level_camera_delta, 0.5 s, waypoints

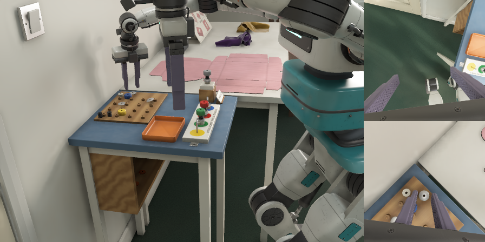R -223 515 1368, -8 98 18, 92 0 39, 34. L -27 303 754, 0 100 0, -12 0 99, 128. Base. Camera 561, -2 45 89, 100 4 0

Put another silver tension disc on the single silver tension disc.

R500522500500500500500 L500500500 B500500500
